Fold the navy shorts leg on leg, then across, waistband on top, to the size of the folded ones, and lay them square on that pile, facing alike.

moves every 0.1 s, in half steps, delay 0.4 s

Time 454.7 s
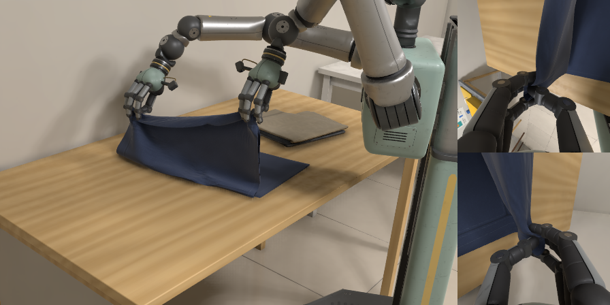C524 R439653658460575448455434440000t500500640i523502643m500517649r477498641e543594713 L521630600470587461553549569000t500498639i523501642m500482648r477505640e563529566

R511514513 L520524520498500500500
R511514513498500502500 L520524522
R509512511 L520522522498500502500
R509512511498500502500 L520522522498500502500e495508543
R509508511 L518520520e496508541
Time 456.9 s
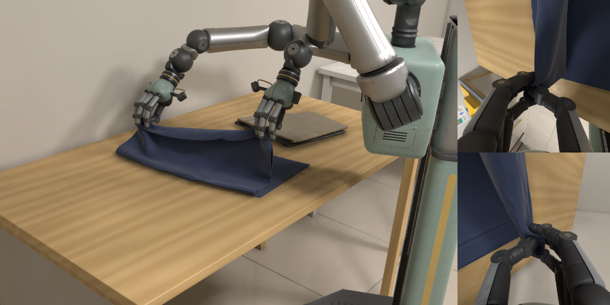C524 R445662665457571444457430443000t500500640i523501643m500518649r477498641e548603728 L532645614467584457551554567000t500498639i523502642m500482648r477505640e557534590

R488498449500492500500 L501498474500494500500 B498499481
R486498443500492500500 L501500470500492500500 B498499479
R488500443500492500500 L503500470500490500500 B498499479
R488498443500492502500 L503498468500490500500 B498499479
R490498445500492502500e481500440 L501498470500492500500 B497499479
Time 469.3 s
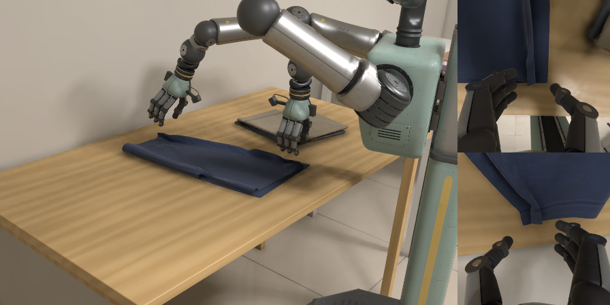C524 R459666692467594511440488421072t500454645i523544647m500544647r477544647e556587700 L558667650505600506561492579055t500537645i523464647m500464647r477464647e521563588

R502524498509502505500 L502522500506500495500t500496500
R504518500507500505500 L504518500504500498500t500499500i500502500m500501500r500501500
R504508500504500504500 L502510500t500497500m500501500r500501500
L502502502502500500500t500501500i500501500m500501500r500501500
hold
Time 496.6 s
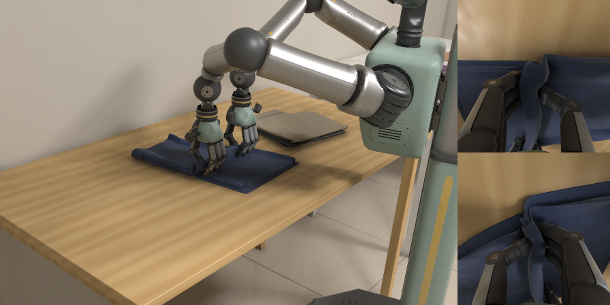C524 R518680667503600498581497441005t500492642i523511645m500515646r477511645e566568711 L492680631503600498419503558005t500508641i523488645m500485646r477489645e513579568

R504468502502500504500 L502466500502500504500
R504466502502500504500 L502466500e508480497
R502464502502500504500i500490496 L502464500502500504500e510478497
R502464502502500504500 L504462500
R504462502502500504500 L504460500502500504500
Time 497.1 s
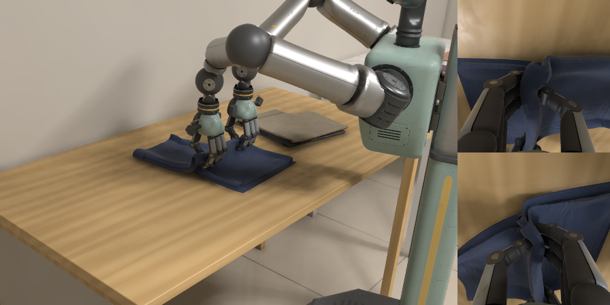C524 R518674666501600500581499441005t500492641i523510644m500515646r477510645e568564710 L492674631500600500419500559005t500508641i523489645m500485646r477489645e515576565

R504460502502500504500 L502458500502500504500
R504458502502500504500 L502460500502500504500
R504458502502500504500 L502458500502500504500
R504456502504500504500 L502456500502500504500
R504456500504500504500 L502454500503500506500
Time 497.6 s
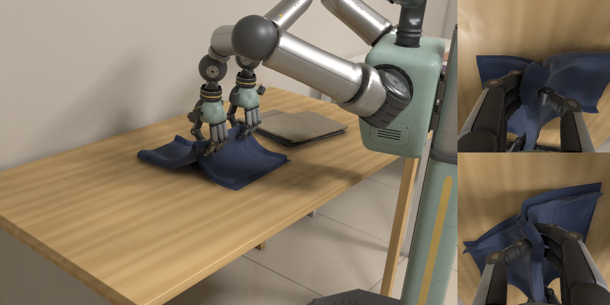C524 R518664667497600502581504441005t500492642i523509645m500515646r477510645e572558710 L492664631497600502419496559005t500508641i523490645m500485646r477490645e518571562

R502454500503500506500e519474490 L502454500503500506500e519468494
R504454502503500506500 L504454500502500504500e524460497
R504454504502500504500t500521488 L504452500502500504500e522468496
R504456502502500504500 L502454500502500504500
R502456502505500506500i500490496 L502456500503498506500
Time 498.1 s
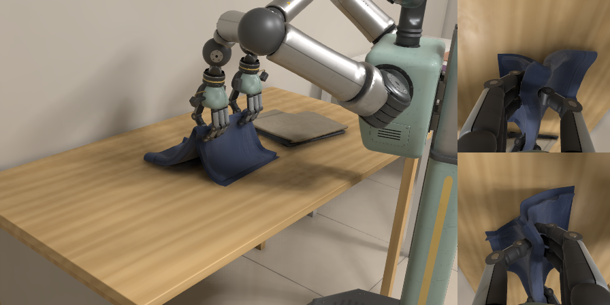C524 R518654666494600505581508442005t500492642i523509644m500515646r477510645e576551709 L492654631493600505419492559005t500508641i523490645m500485646r477490645e521567559

R502456502 L502454500503498506500
R504454500502500504500 L502454500502500504500r500512495e520474496
R504454502503500506500 L502454500502500504500e526466497
R504456502503500506500 L504454500502500504500e524472495
R504456502504500504500 L504456500502500504500t500480489e517480494
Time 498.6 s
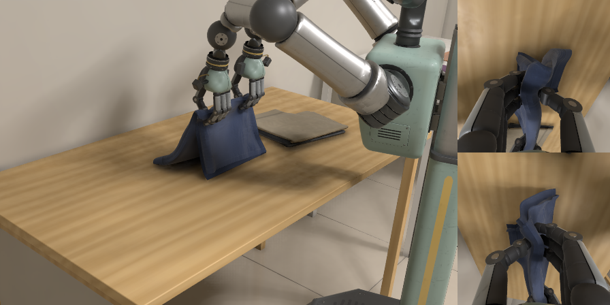C524 R518641667489599508581514442005t500492642i523509645m500515646r477510645e583544707 L492641631488599508420486558005t500508641i523490645m500485646r477490645e526559557

R504458502504500504500 L502458500502500504500i500512495e514486496
R502460500502500504500 L500458500503500506500e514488496
R502460502502500504500 L500458500503500506500e514488496
R504462502503500506500 L502460500502500504500
R504464502 L504462500502498504500
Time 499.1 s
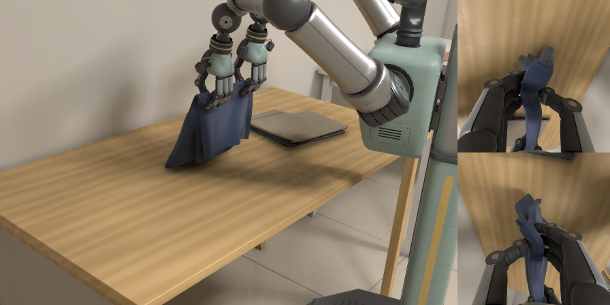C524 R518629667485598511580518443005t500492642i523509645m500515646r477510645e588539704 L493629631485598511420482558005t500508641i523490645m500486646r477490645e532552555

R504466502502500504500t500522487 L502464500502498504500
R504468502 L502466500502500504500
R504470502502502504500 L502470500
R502472502502502504500 L502470500502500502500
R502476504502500502500 L502474502502500504500
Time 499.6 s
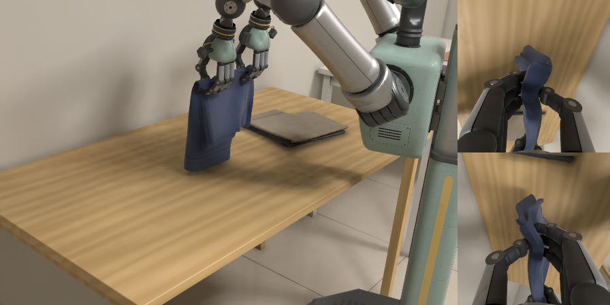C524 R518619666482598513579522443005t500492642i523509645m500515646r477510645e593535702 L493619631481597513421477557005t500508641i523490645m500486646r477490645e536549553

R502478502502500502500 L502476500
R504486502 L502486500
hold
hold
hold
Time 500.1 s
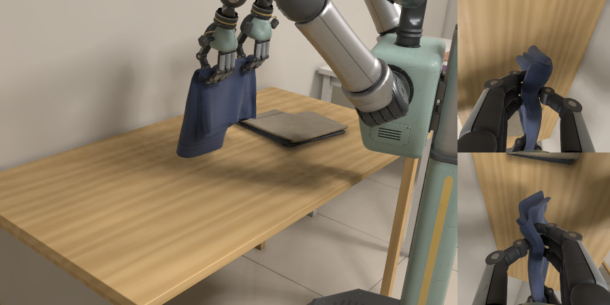C524 R518612666480597515579525444005t500492642i523509645m500515646r477510645e596532699 L493612631479597515422474557005t500508641i523490645m500486646r477490645e538547552

hold
hold
hold
hold
hold
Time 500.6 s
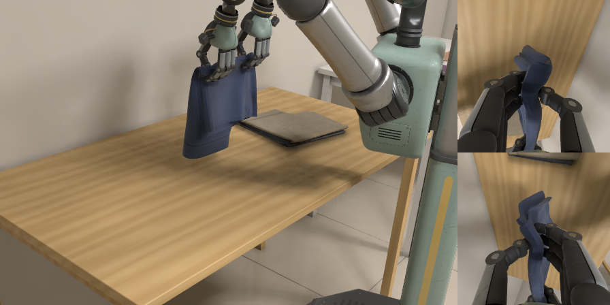C524 R518611666480597515579525444005t500492642i523509645m500515646r477510645e597532698 L492611631479597515422474557005t500508641i523490645m500486646r477490645e539546552

hold
hold
hold
hold
hold
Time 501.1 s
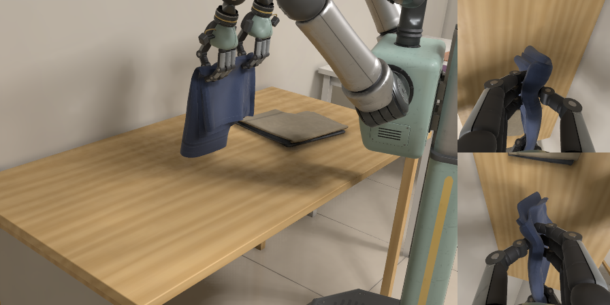C524 R518611666480597515579525444005t500492642i523509645m500515646r477510645e597532698 L492611631479597515422474557005t500508641i523490645m500486646r477490645e539546552

hold
hold
hold
hold
hold
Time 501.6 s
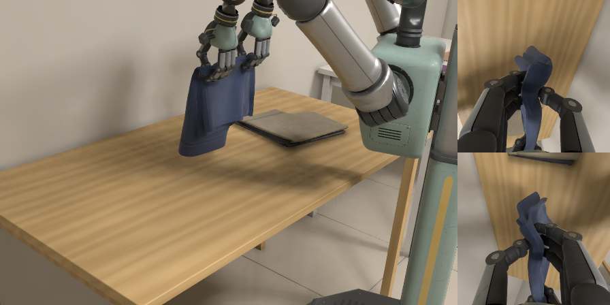C524 R518611666480597515579525444005t500492642i523509645m500515646r477510645e597532698 L492611631479597515422474557005t500508641i523490645m500486646r477490645e539546552

hold
hold
hold
hold
hold
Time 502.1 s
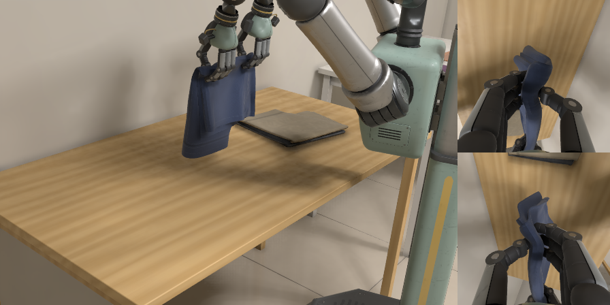C524 R518611666480597515579525444005t500492642i523509645m500515646r477510645e597532698 L493611631479597515422474557005t500508641i523490645m500486646r477490645e539546552

hold
hold
hold
hold
hold
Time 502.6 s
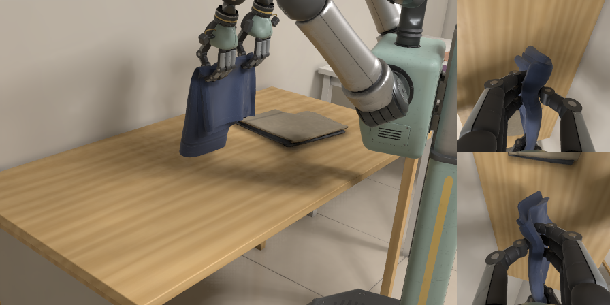C524 R518611666480597515579525444005t500492642i523509645m500515646r477510645e597532698 L492611631479597515422474557005t500508641i523490645m500486646r477490645e539546552

hold
hold
hold
B499500498
B493499491
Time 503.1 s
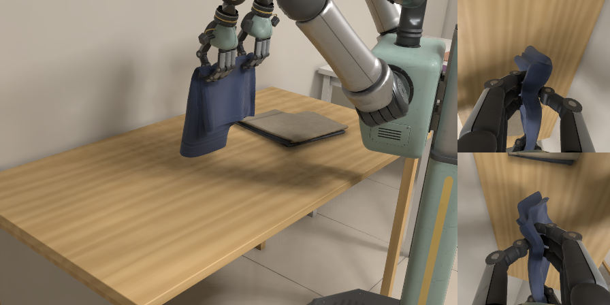C524 R518611666480597515579525444005t500492642i523509645m500515646r477510645e597532698 L492611631479597515422474557005t500508641i523490645m500486646r477490645e539546552

B483498477
B472497461
B464497449
B457496440
B451496432
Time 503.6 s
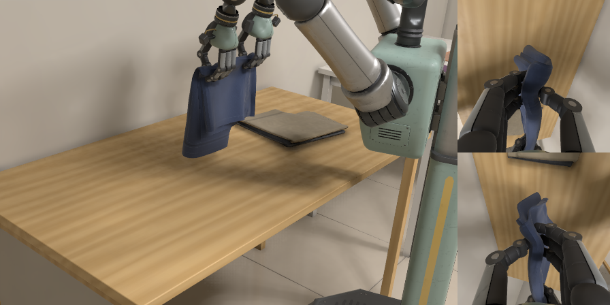C524 R519611667480597515578525443005t500492642i523509645m500515646r477510645e599532699 L493611632480597515422474558005t500508641i523490645m500486646r477490645e539546553

Lm500516494 B449496429
B450496430
Rm500484494 B455497436
B459497442
B468497455
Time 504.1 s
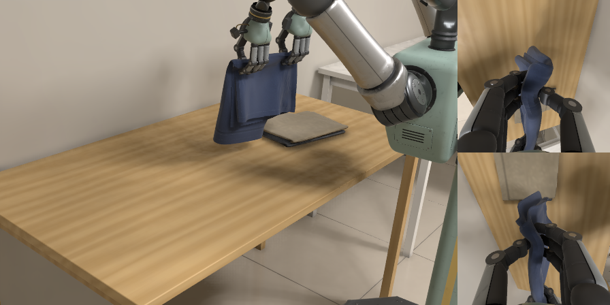C524 R554611684484597519563525426005t500492642i523509645m500515646r477510645e633532697 L520611655483597520438474574005t500508641i523490645m500486646r477490645e546546566

B479498470
B489499483
hold
Rr500488495 L496500500
hold
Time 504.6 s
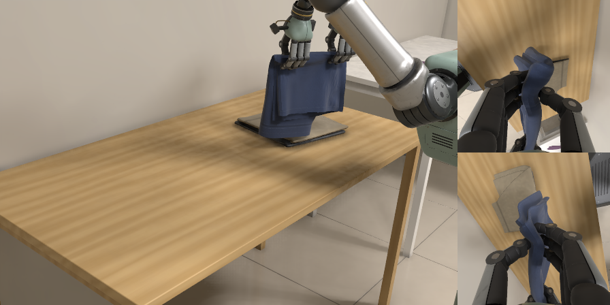C524 R587610691487597522547526415005t500492642i523509645m500515646r477510645e671532687 L548610670487597523454474585004t500508641i523490645m500486646r477490645e556546580

hold
hold
hold
hold
hold
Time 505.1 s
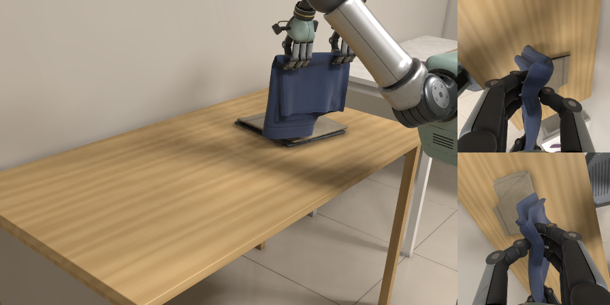C524 R590611693489597523544525414005t500492642i523509645m500515646r477510645e675532685 L551611672489597523456474586004t500508641i523490645m500486646r477490645e557546582

R502498500 L502498500
R504498500
hold
hold
hold
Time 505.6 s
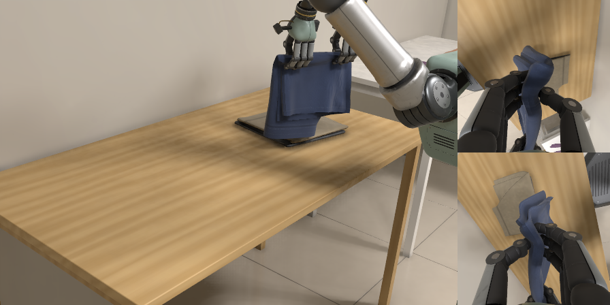C524 R591611692489597523544525414005t500492642i523509645m500515646r477510645e676532685 L552611672488597523456474586004t500508641i523490645m500486646r477490645e558546581

hold
hold
hold
hold
hold
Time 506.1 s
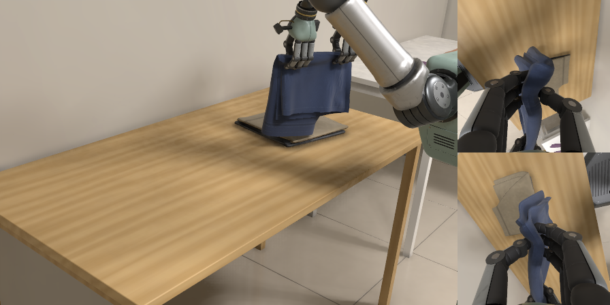C524 R591610692489597523544525414005t500492642i523509645m500515646r477510645e676532685 L552611672488597523456474586004t500508641i523491645m500486646r477490645e558546581

hold
hold
hold
hold
hold
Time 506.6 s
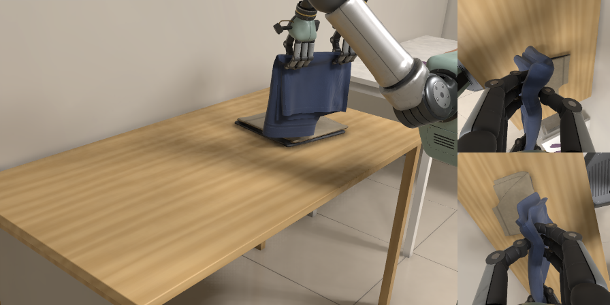C524 R591610692489597523544525414005t500492642i523509645m500515646r477510645e676532685 L552611672488597523456474586004t500508641i523491645m500486646r477490645e558546581

hold
hold
hold
hold
hold
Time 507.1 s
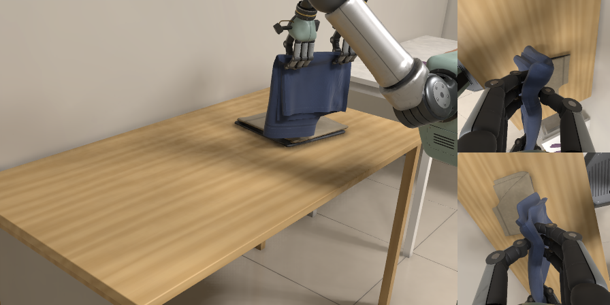C524 R591610692489597523544525414005t500492642i523509645m500515646r477510645e676532685 L552611672488597523456474586004t500508641i523491645m500486646r477490645e558546581

hold
hold
hold
hold
hold
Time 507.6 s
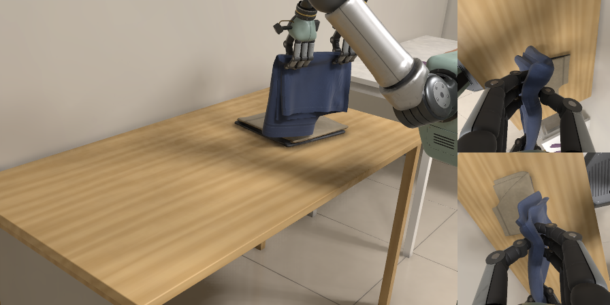C524 R591610692489597523544525414005t500492642i523509645m500515646r477510645e676532685 L552611672488597523456474586004t500508641i523491645m500486646r477490645e558546581

hold
hold
hold
hold
hold
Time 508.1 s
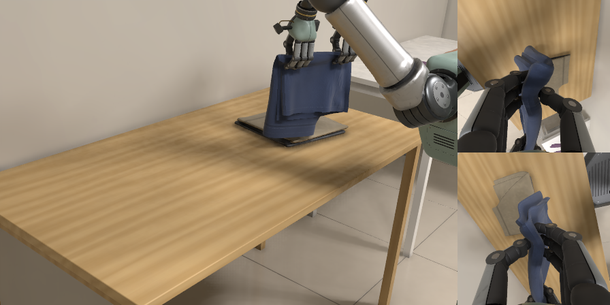C524 R591610692489597523544525414005t500492642i523509645m500515646r477510645e676532685 L552611672488597523456474586004t500508641i523491645m500486646r477490645e558546581

hold
hold
hold
hold
hold
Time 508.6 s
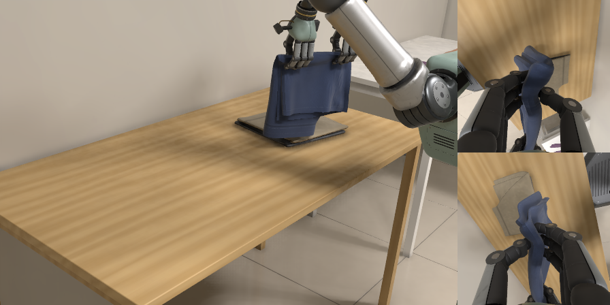C524 R591610692489597523544525414005t500492642i523509645m500515646r477510645e676532685 L552611672488597523456474586004t500508641i523491645m500486646r477490645e558546581

hold
hold
hold
hold
hold
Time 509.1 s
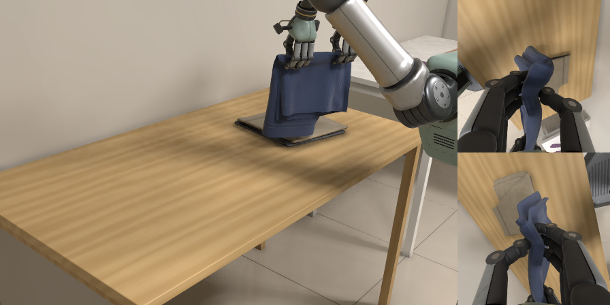C524 R591610692489597523544525414005t500492642i523509645m500515646r477510645e676532685 L552611672488597523456474586004t500508641i523491645m500486646r477490645e558546581

hold
hold
hold
R500498514 L501498512e509492511
R497498528502498502500 L497498525502498502500e516484520
R494500539 L496496535e515486527
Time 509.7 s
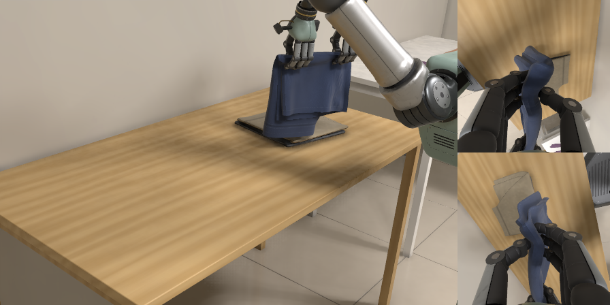C524 R591610692489597523544525414005t500492642i523509645m500515646r477510645e676532685 L552611672488597523456474586004t500508641i523491645m500486646r477490645e558546581

R493498543502496502500 L494496537502496502500
R491498545502496504500 L492498539502496502500
R489498545504498504500 L492498541504496504500
R487498550504498504500 L493498543
R488498554504496504500 L491498545504496502500
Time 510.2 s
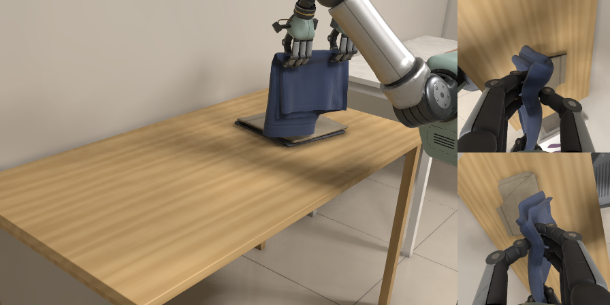C524 R589610698488596524545526415005t500492642i523509645m500515646r477510645e675532686 L551610678487596524455473585004t500508642i523491645m500486646r477490645e560544585

R488500556504496504500 L491500547504496504500
R486500556504496504500 L489498549504496504500
R484498556504496504500 L489498549504496504500
R484498556504496504500 L489498549504496504500
R484498556504496504500 L488500552504494504500
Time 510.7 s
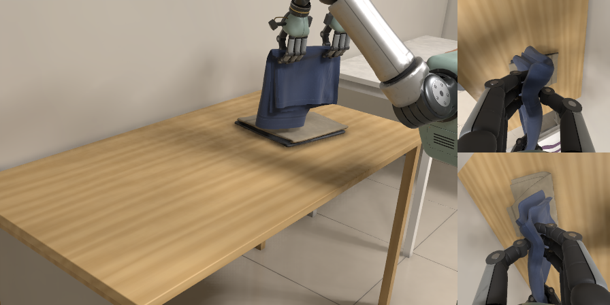C524 R585610712485595526548530417005t500492642i523509645m500515646r477509645e674534689 L547611689485595526453470583004t500508642i523490645m500486646r477490645e562544595

R484498556504496504500e480524522 L487500550504494504500
R484500556504496504500 L487500550504496504500
R482500554504496504500 L485500550504496504500m500516494
R482500554504496504500e476530523 L487502548504496504500
R482502552504494504500e475536529 L487500546506494503500
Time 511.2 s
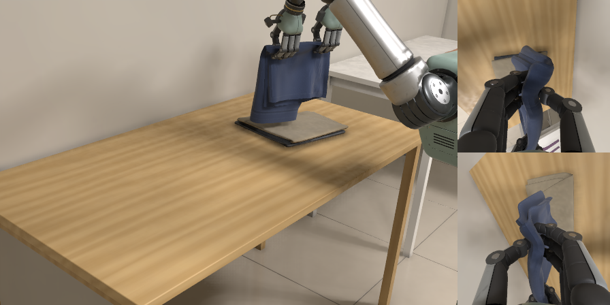C524 R580611728481594529550534421005t500492642i523509645m500515646r477509645e671538692 L543611704481594528450466580004t500508642i523491645m500486646r477491645e565545607

R482502552504494504500e475538527 L485502546
R481500550506496503500e474538521 L485502544504496504500
R483500548504496504500e471536515 L486502542504494504500
R483502544504496504500e471534509 L486502540504494504500
R482502542504496504500e471534507 L486502538504496504500
